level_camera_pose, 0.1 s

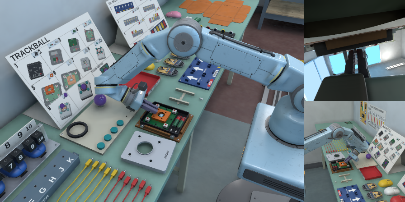R 8 632 696, 87 45 -17, 19 0 98, 7. Camera 680, 0 65 76, 100 0 0
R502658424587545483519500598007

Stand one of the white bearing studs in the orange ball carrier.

R502659424587545483519500598004
